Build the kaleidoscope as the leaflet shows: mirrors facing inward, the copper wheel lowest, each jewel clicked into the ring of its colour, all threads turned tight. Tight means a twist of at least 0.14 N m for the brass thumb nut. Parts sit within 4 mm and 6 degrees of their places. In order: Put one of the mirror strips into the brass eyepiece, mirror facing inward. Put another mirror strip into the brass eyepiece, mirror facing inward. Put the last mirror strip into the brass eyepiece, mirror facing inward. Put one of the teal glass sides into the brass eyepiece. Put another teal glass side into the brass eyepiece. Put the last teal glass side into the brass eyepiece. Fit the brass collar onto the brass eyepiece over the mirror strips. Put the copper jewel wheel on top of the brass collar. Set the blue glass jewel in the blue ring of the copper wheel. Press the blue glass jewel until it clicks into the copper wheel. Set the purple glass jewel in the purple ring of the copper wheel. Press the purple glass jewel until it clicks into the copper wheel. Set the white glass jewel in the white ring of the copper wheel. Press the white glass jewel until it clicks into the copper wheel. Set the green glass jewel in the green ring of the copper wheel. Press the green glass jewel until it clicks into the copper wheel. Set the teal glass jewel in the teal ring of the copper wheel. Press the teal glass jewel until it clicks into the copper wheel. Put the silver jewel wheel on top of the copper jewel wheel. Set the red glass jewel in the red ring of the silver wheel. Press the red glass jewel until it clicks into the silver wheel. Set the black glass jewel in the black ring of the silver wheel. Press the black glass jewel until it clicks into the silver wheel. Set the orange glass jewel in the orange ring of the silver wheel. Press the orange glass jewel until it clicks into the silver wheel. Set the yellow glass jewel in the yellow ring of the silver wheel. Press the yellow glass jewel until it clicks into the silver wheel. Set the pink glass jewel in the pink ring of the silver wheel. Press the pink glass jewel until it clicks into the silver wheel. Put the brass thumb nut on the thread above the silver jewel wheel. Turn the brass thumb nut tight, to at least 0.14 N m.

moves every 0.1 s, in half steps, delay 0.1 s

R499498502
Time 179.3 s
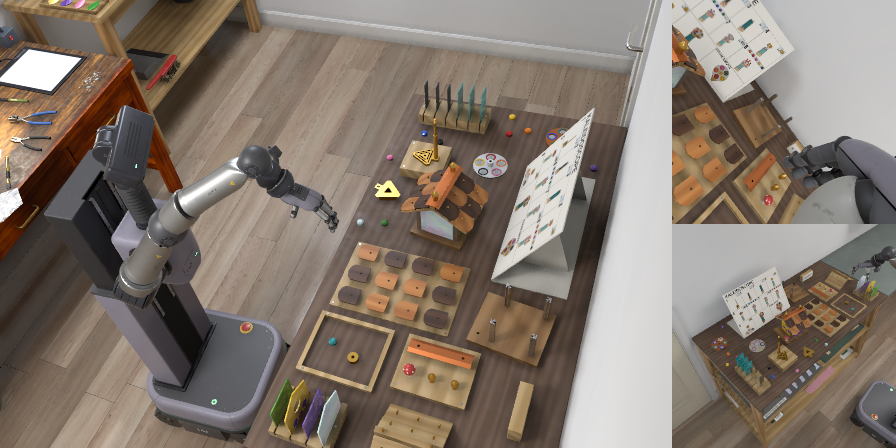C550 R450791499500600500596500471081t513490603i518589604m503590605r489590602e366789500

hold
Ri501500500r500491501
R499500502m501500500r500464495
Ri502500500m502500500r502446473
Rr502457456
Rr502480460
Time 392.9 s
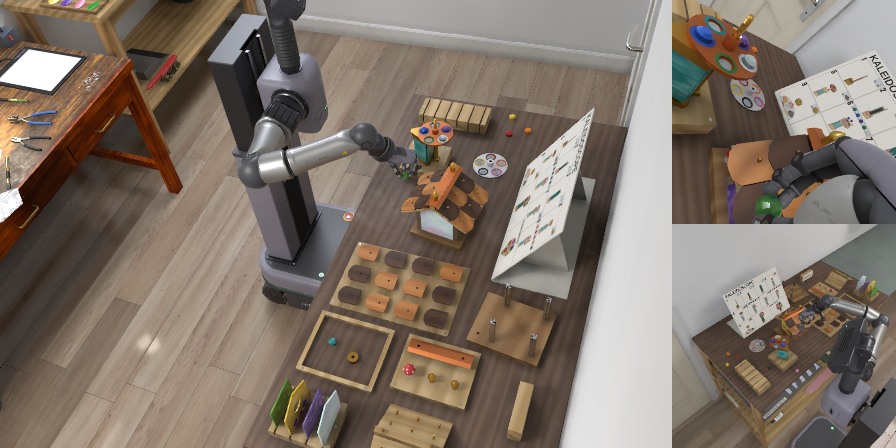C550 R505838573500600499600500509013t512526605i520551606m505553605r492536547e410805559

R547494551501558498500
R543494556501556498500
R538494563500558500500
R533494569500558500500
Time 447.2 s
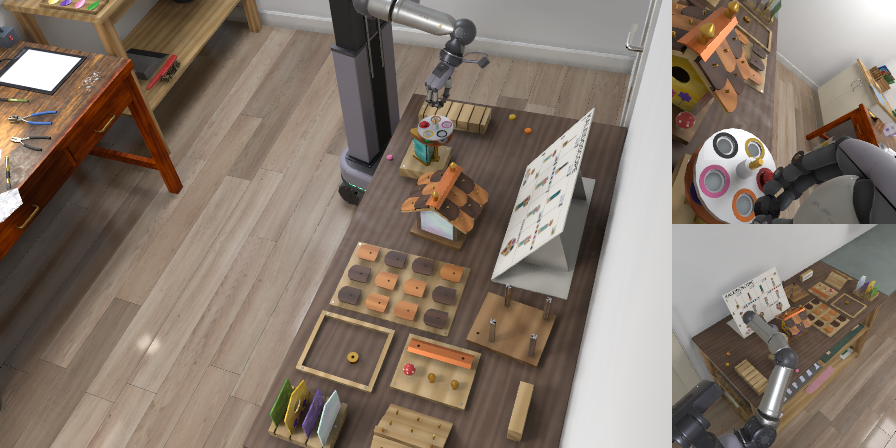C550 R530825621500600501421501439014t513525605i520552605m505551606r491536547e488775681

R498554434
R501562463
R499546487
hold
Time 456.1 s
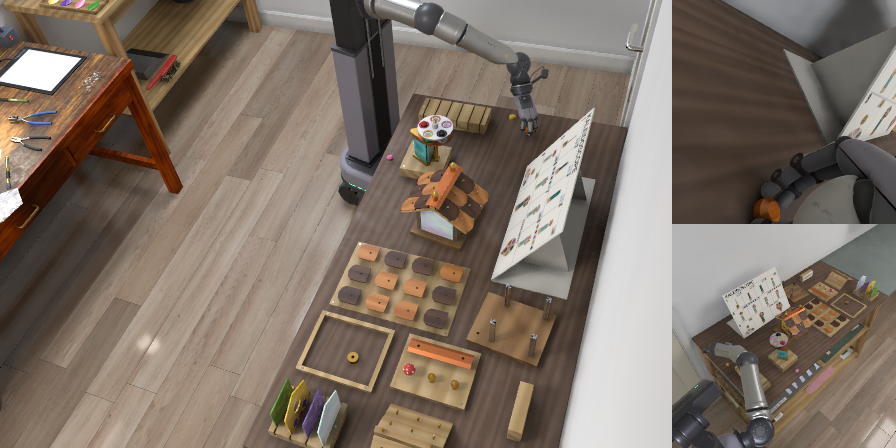C550 R598877642500600501514500401015t513523605i520550605m505552606r492534555e529799686

R499496502
R499484502t500507498i499497499e495498496
R501472503i499496499m500495498r500500498e491490496
R500460504r500500498e491484496
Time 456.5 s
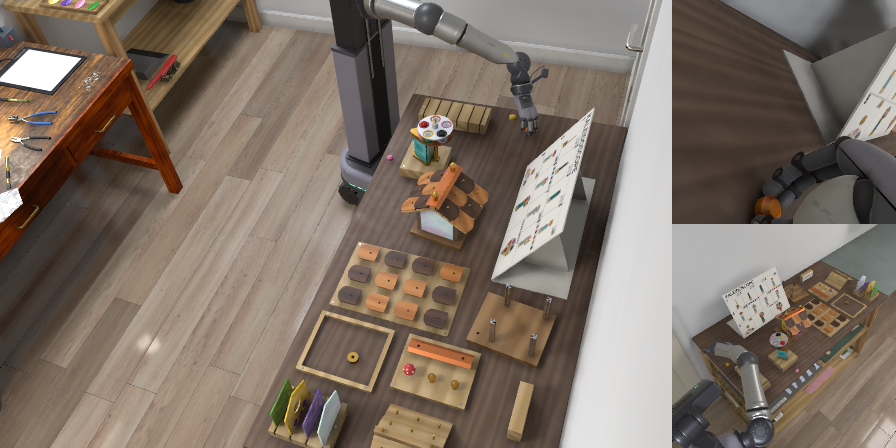C550 R598876642500600501514500401014t513525605i520551605m505552605r492534552e528799685

R500458504r500500498
R498470504t500508498r500501498
hold
hold
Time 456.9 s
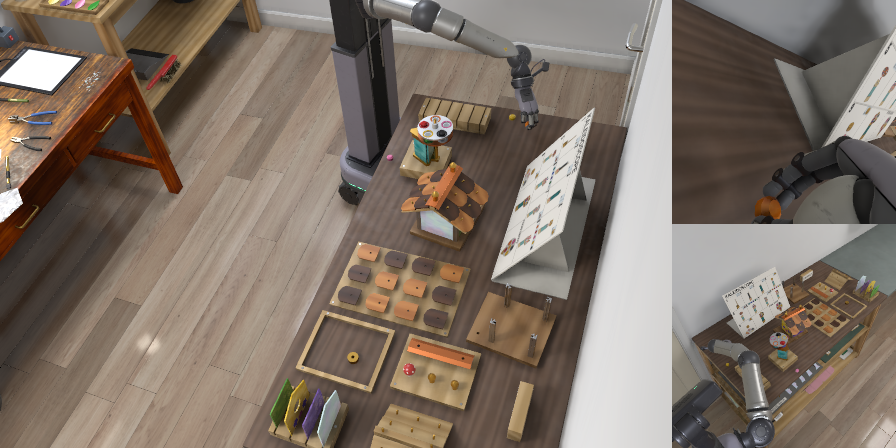C550 R598870642500600500514500401014t513525604i520551605m505552605r492535550e527796685

R499496502r500501499
hold
Rt501509498
Rr500500499
R496496500500498500500
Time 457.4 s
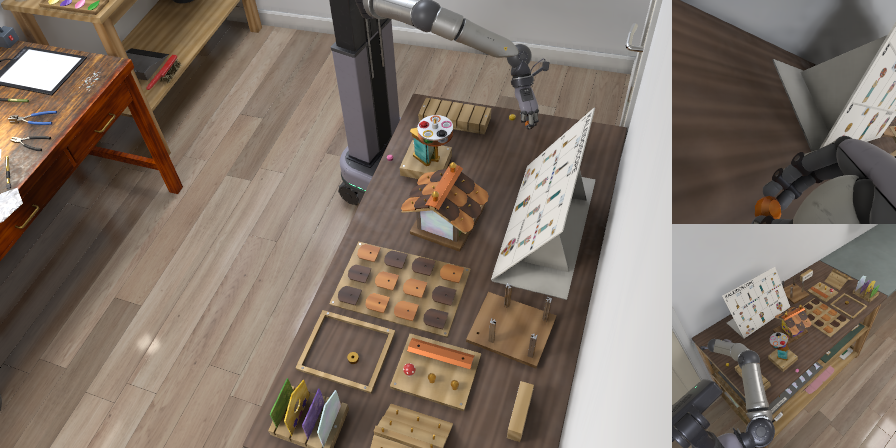C550 R598870642500600501514500401014t513525605i520551605m505552605r492536548e527796685

R472480494500490500500t500509498
R445458487499478502500m500495498
R412434477500462500500
R394422473500448500500
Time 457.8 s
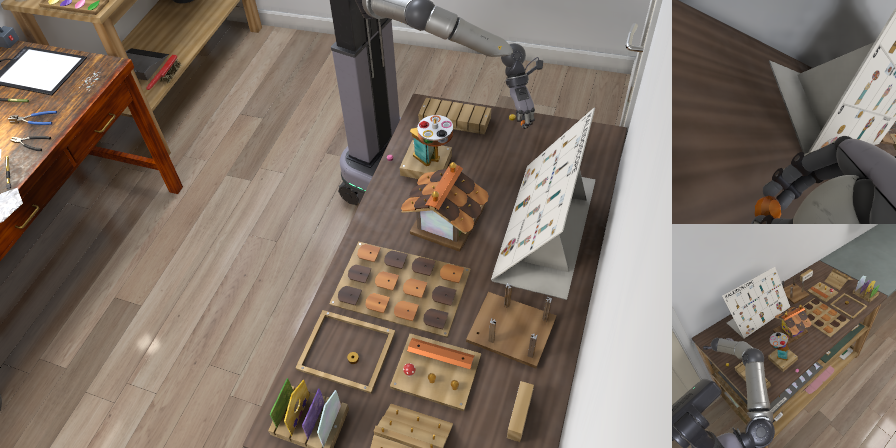C550 R592866641500600500522500402014t513525605i520551605m505552605r492536548e522792683

R389422473500440500500e334466460
R397428477500438500500
R410434480500442500500
R420442483500446500500
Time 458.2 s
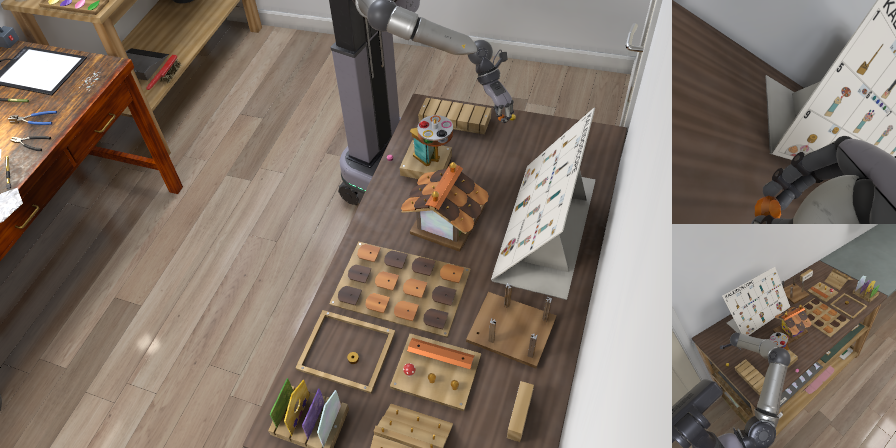C550 R572852635500600500557500418014t513525605i520551605m506552605r492536548e490785676

R428448484500450500500
R433450484500452500500
R435452484500452500500
R435452484499452502500
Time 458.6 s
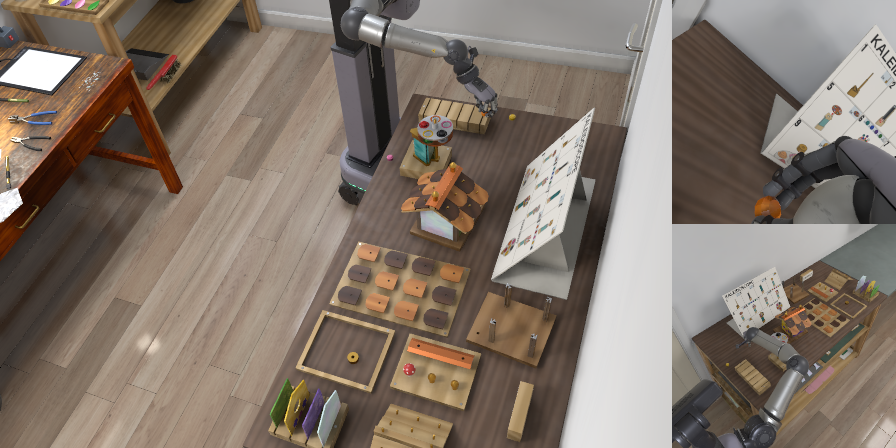C550 R562844632501600500576500435014t513525605i520551605m506552605r492536548e476789675

R433450484499450502500
R429448482499450502500
R426446480500448500500
R420442478500446500500
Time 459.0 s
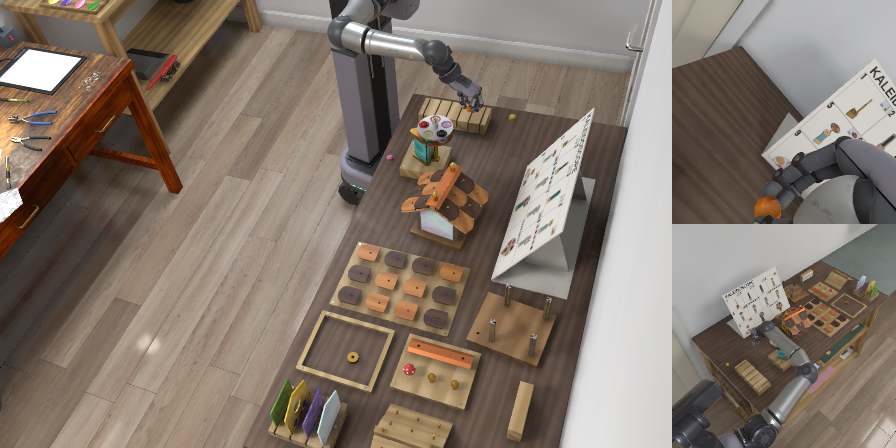C550 R548835629500600500593500462014t513525605i520551605m506552605r492536548e464796676

R414438477500444500500
R407440477499442502500
R411468478497446501500
R423504481498450499500
